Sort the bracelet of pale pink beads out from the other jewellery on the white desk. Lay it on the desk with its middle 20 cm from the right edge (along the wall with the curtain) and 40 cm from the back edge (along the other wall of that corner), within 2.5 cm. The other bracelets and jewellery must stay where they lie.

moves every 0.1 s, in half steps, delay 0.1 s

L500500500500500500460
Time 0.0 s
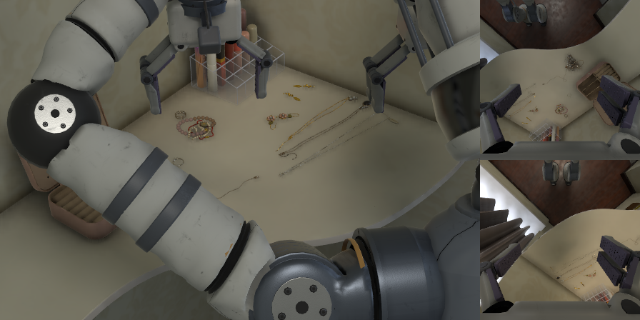C538 R558647466500600500401500487120e623605456 L488639456500600500401500487120e453612407

L496510516504502500460
L488524544512508500460e492524518
L482540570518512499500e489534525
L478548586522514499460
L476552595525514499460
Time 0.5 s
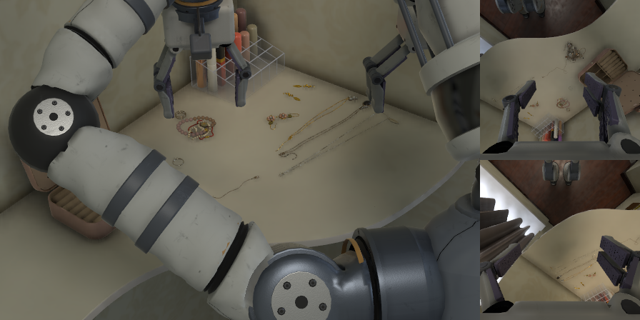C538 R558647466500600500401500487120e623605456 L485645468501600510400502494080e451617411

L474552596526514501460
L476552595526516501460
L476552595528516500460
L475552597528516500473
L474554596530516499500
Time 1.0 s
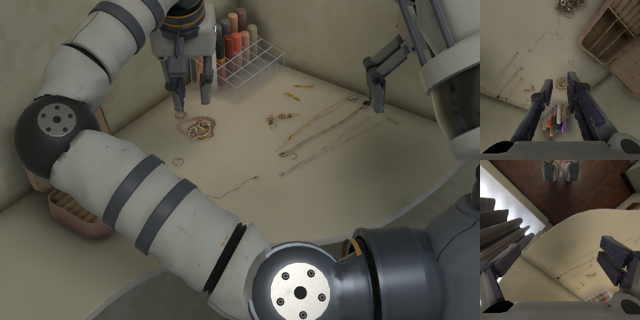C538 R558647466500600500401500487120e623605456 L479658491504596529400502508015e450623416

L477560589528514500500
L483568579523512500500
L491572561514508501500
L496572541
L499566526504500500500
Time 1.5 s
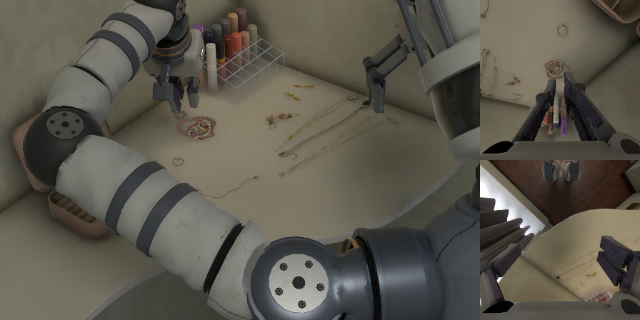C538 R558647466500600500401500487120e623605456 L475675509507591541401500517014e450631421

L501558518
L503538510
L502520503
L500504500
hold
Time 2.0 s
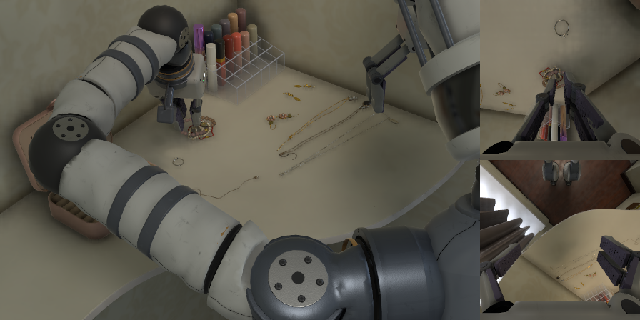C538 R558647466500600500401500487120e623605457 L475683511507590542401500516014e450634423

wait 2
L501504497
L500506496
L499508494
L499508494
L499508494
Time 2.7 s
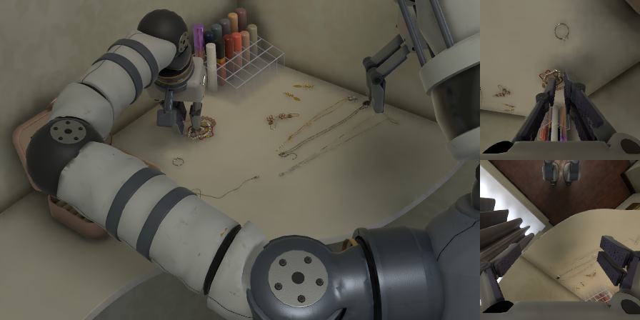C538 R558647466500600500401500487120e623605457 L475684510507590542401500516014e449634422

L499508494
L501508497
L500510500
L502508503
L501508506
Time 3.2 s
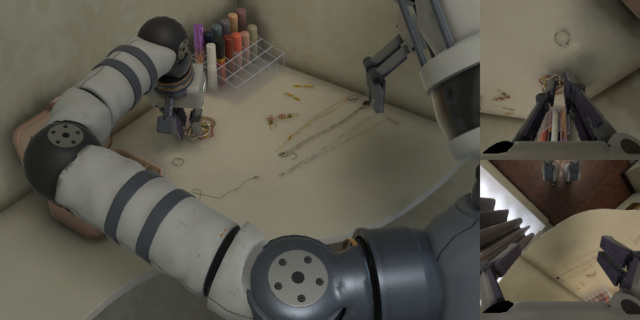C538 R558647466500600500401500487120e623605457 L475686509507590542401500516014e449635421

L501506506
L500506504
L500500500
hold
hold
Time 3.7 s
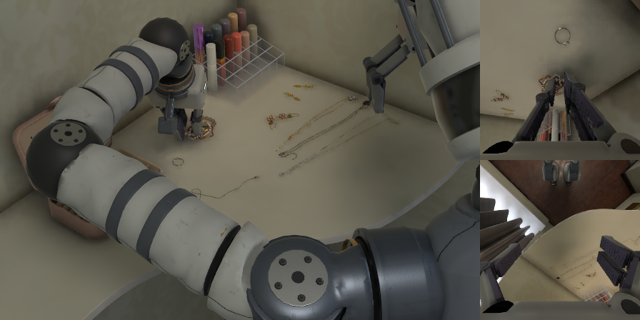C538 R558647466500600500401500487120e623605457 L476687510507590542401500516014e449635422

hold
hold
hold
L500500500500500500486
hold
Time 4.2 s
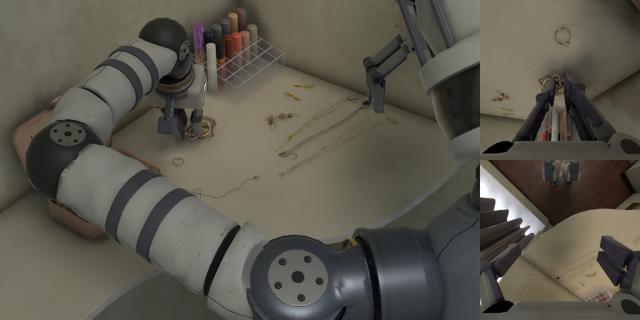C538 R558647466500600500401500487120e623605457 L476687510507590542401500516014e449635422

hold
hold
hold
hold
hold
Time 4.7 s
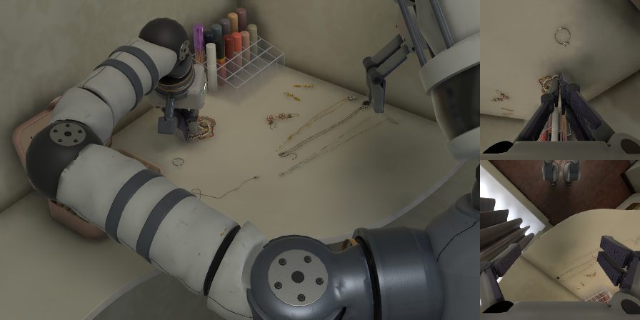C538 R558647466500600500401500487120e623605457 L476687510507590542401500516002e449635422

hold
L501488502
L504474507
L508464514
L511466519
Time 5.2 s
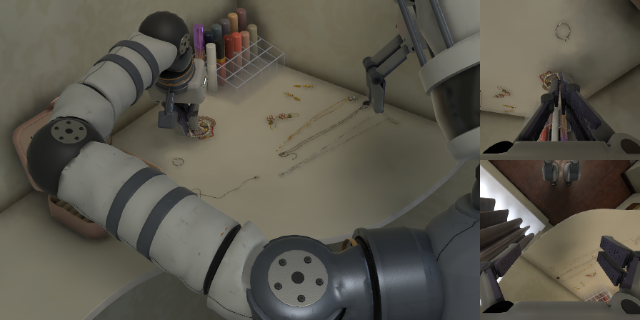C538 R558647466500600500401500487120e623605456 L476683511507590542401500516002e450634423

L513470523
L514472524
L515472526
L514474524
L510484517
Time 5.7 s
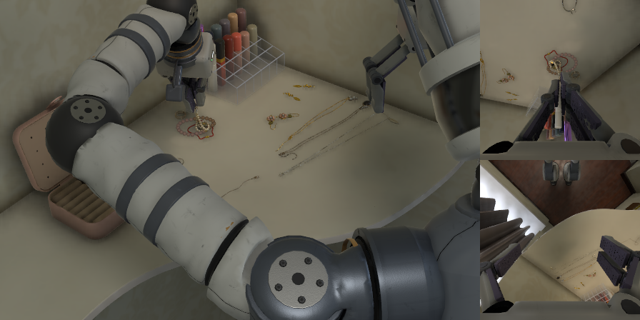C538 R558647466500600500401500487120e623605456 L480676517507591542401500516002e456630429

L504494507
hold
hold
hold
hold
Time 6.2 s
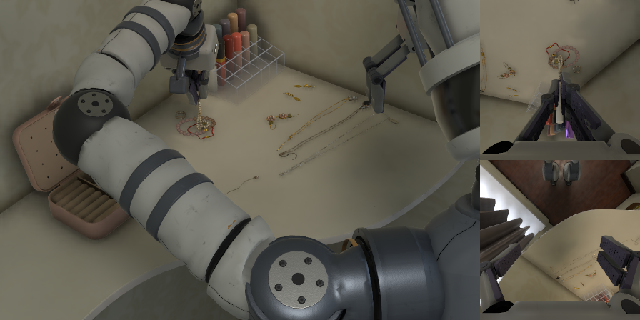C538 R558647466500600500401500487120e623605457 L480675518507590542401500516002e456630430

hold
hold
hold
hold
L499512498
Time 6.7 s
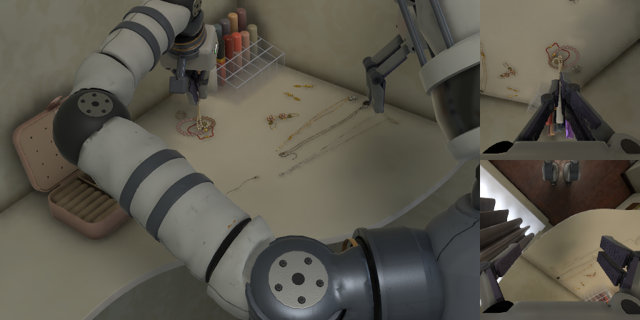C538 R558647466500600500401500487120e623605457 L480675518507590542401500516002e456630430

L497526495
L498536492
L499536494
L499536494
L499532494500500500512
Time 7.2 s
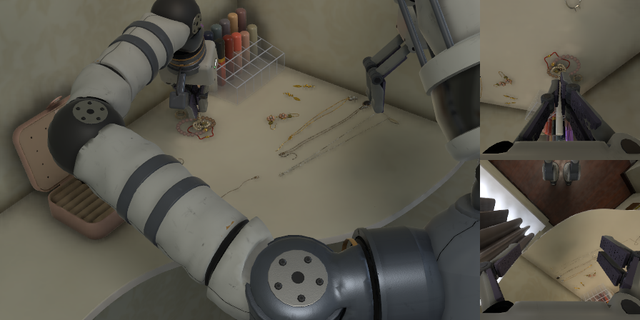C538 R558647466500600500401500487120e623605457 L480683517507590542401500516002e454633428

L497520495
L499508498
hold
hold
hold
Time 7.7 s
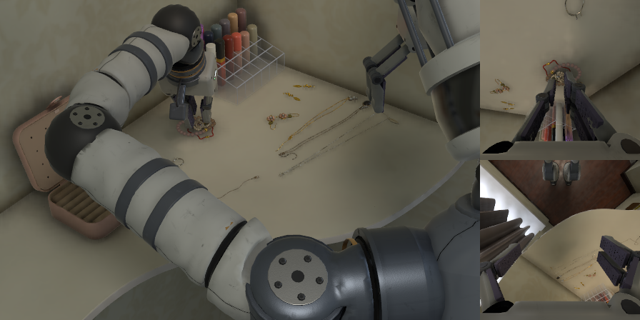C538 R558647466500600500401500487120e623605457 L479685516507590542401500516014e454634428

hold
hold
L493488500492498507500
L486476499485496513500
L480476498479494516500
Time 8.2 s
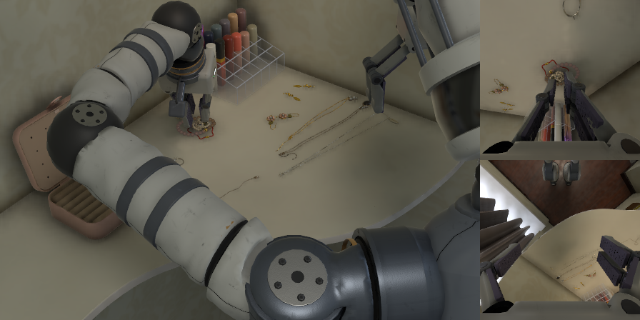C538 R558647466500600500401500487120e623605457 L478683516503592538401497515014e456632430

L475488496476492518500
L470502496477492520500
L470508496479494519500
L480508498486496512500
hold
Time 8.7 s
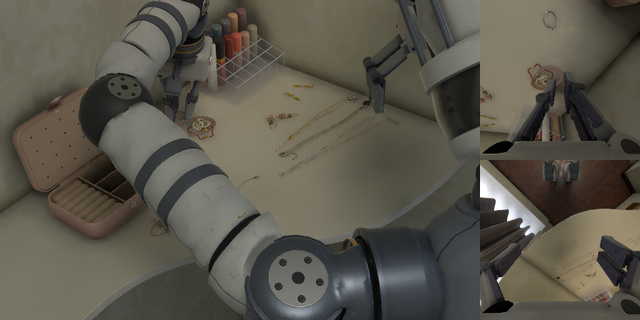C538 R558647466500600500401500487120e623605456 L472683515488597521402486512014e464629437

hold
hold
L498508501
L497518502
L495524503
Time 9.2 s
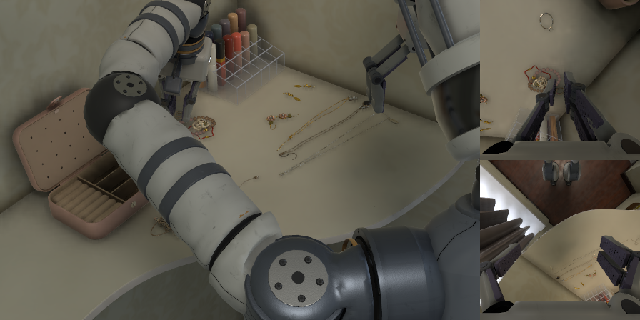C538 R558647466500600500401500487120e623605457 L471684515487597521402485511014e464630437

L496520505
L498516504
L498514501
L498510501
hold
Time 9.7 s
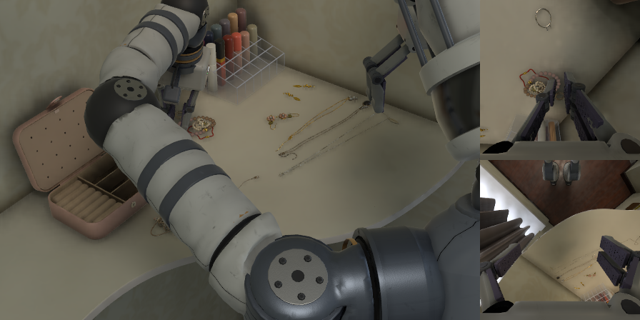C538 R558647466500600500401500487120e623605456 L471688516487597521402485511014e464632438

hold
L498506501498500501486
hold
L498508501
hold
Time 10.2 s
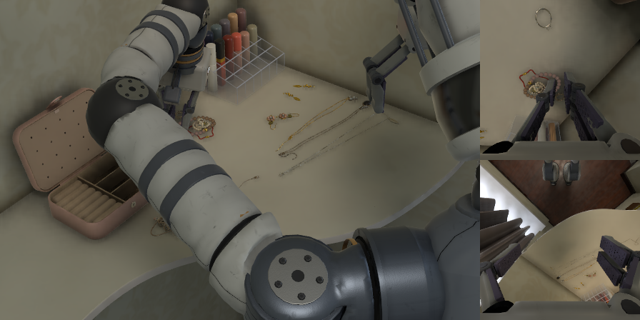C538 R558647466500600500401500487120e623605457 L471688516487597520402485512014e464632438

hold
hold
hold
hold
hold
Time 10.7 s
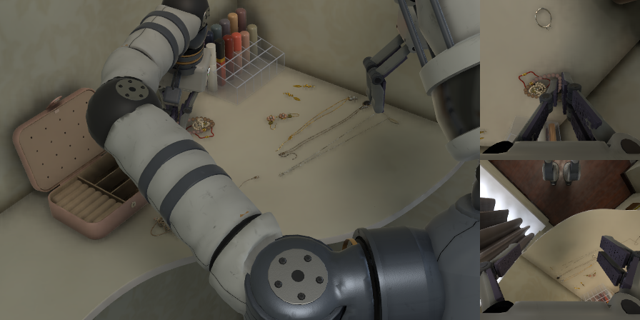C538 R558647466500600500401500487120e623605457 L471688516487597520402485512005e464632438

hold
L505490497
L510478494
L516468491
L518466492
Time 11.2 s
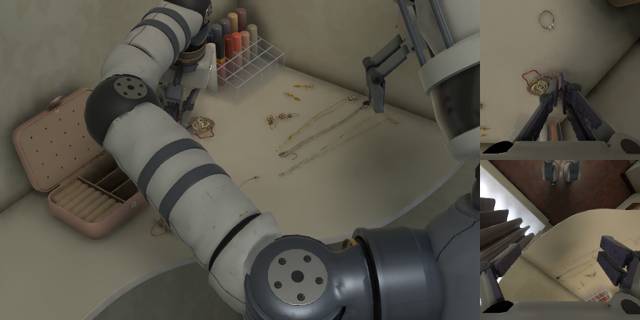C538 R558647466500600500401500487120e623605456 L472685515487597521402484511005e464630437

L520466495
L523466496
L525466499
L526466501
L528466505
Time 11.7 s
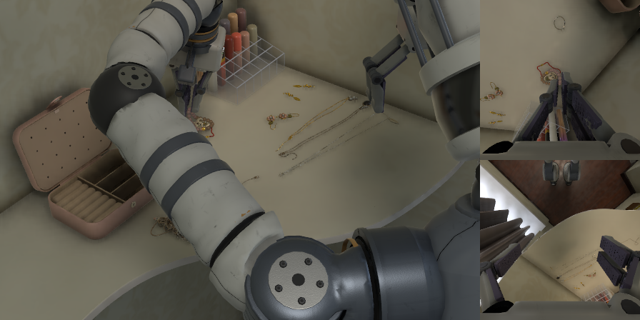C538 R558647466500600500401500487120e623605457 L478677514487597521402485511005e466626438

L528462505
L528456505
L524452502
L516448500
L511448498
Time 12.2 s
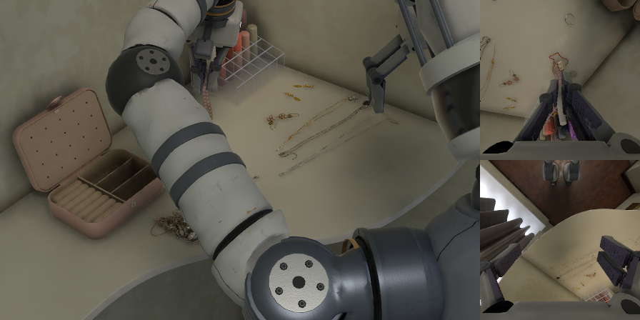C538 R558647466500600500401500487120e623605457 L484666515487597520402485511005e472621440

L506464499
hold
hold
hold
hold
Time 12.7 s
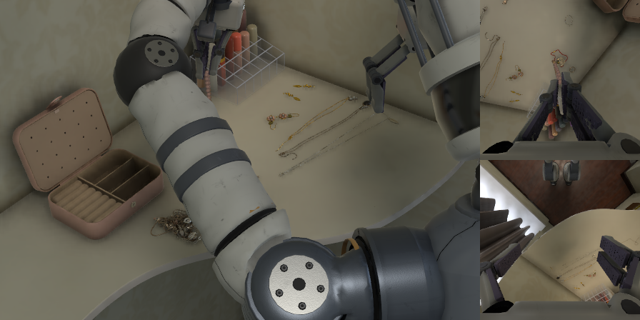C538 R558647466500600500401500487120e623605457 L485661515487597520402485512005e473619440

hold
hold
hold
hold
L505500497499500498500
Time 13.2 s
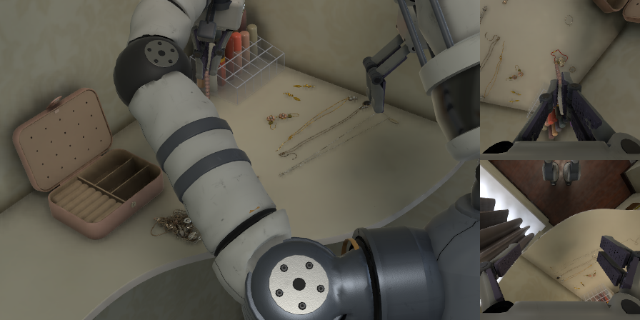C538 R558647466500600500401500487120e623605457 L485661515487597520402485512005e473619440

L528502489496506493500
L553502476489514485500
L573504467485522481500
L585504463480524477500
L588506461480526477500
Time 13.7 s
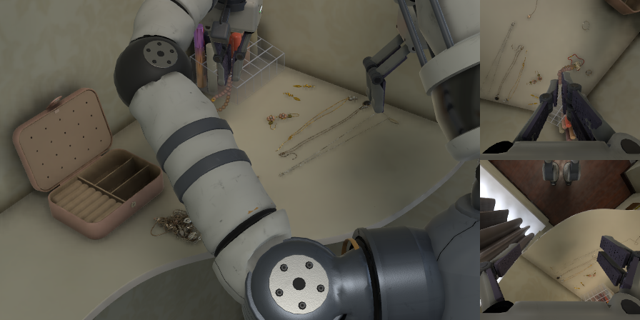C538 R558647466500600500401500487120e623605457 L498662509500599513403497524005e474620440

L592504459479526475500
L588506461479526475500
L586506460479526475500
L581512460479524475500
L577518458481524474500
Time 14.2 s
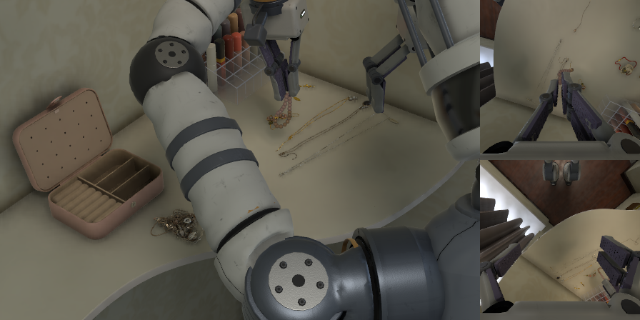C538 R558647466500600500401500487120e623605457 L519663499520598494412521543005e478623444

L570526457481524474500e504538519
L563532457482524476500e500552521
L555534459485520481500e498550517
L546534464488514486500
L544530468491510489500
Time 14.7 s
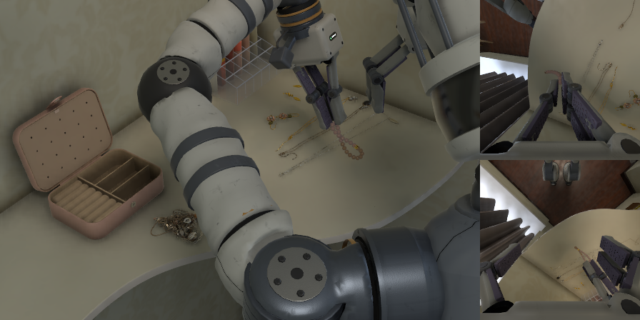C538 R558647466500600500401500487120e623606457 L534671489533591477426541553005e478632448

L540532470493506492500
L537532472496506493500
L532532475497504495500
L528532477
L526532481499502498500
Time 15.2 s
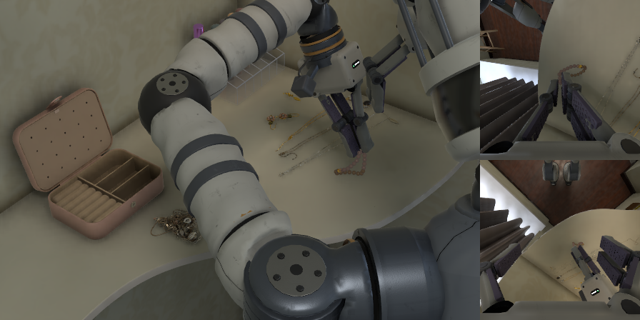C538 R558647466500600500401500487120e623606457 L543679483536589472430546554005e478637449

L522530483
L519528485499500498500
L515526487
L515524489
L509514492
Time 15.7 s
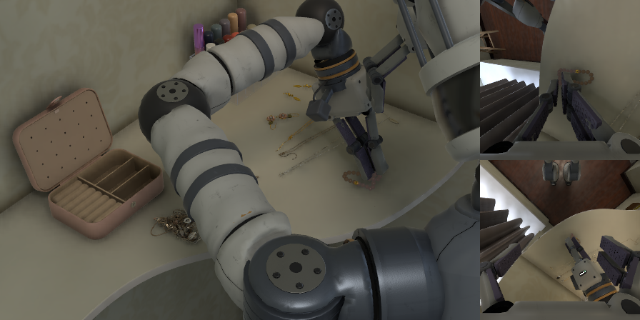C538 R558647466500600500401500487120e623606457 L547685479537588471430547554005e477640449

hold
hold
hold
L500500500500500500514
hold
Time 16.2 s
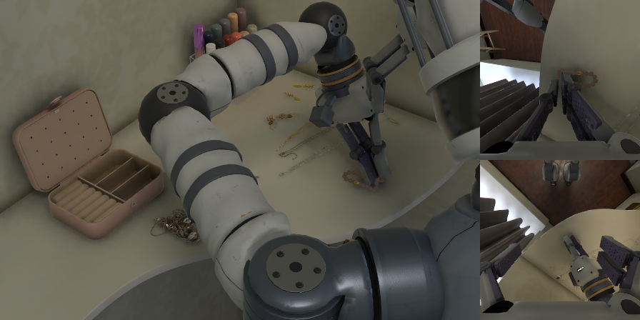C538 R558647466500600500401500487120e623606457 L548686478537588471431547554005e477641449

hold
hold
hold
hold
hold
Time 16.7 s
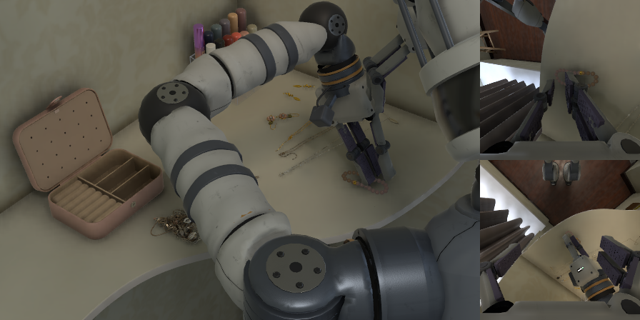C538 R558647466500600500401500487120e623606457 L548686478537588471431547554019e477641449

L498490504
L494470506500500500540
L489454509500500500540
L484446512500500500540
L479446516500500500540
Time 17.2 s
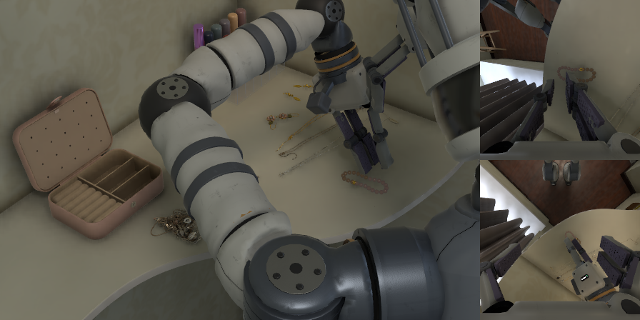C538 R558647466500600500401500487120e623606457 L546678480537588471430547554027e478637449

L475446521500500500533
L470444524
L465440527
L464438530
L462434534e530492513
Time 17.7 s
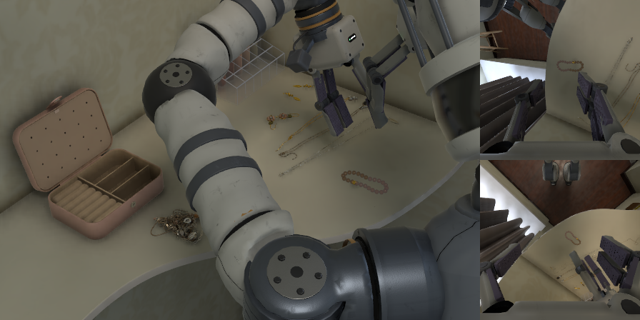C538 R558647466500600500401500487120e623606457 L538664486538588471431547554060e480631449

L470450524e528508516
L484476512e516510512
Le506504506
hold
hold
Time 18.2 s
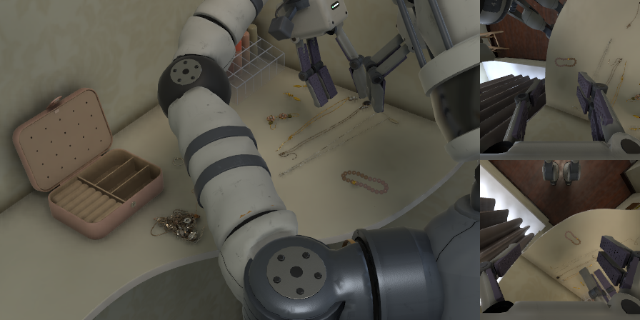C538 R558647466500600500401500487120e623606457 L534657489537588471431547554060e484632451

hold
hold
hold
hold
hold
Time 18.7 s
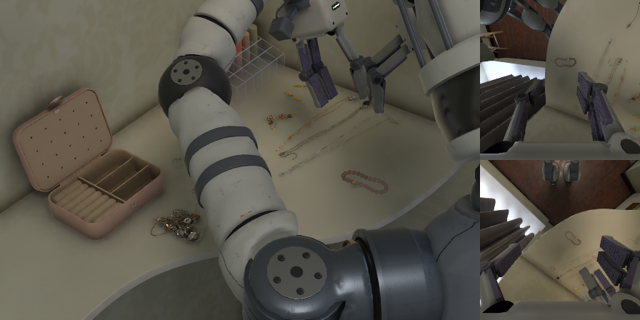C538 R558647466500600500401500487120e623606457 L534657489537588471431547554060e484632451

hold
hold
hold
hold
hold
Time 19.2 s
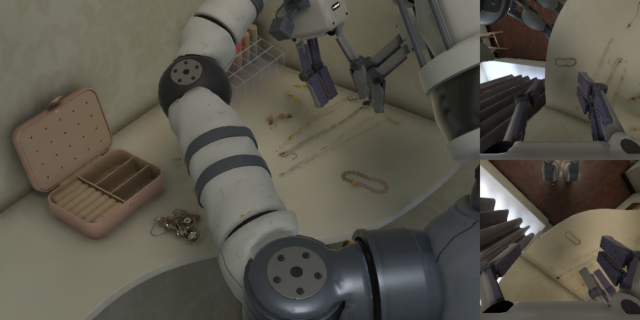C538 R558647466500600500401500487120e623606457 L534657489537588471431547554060e484632451

done
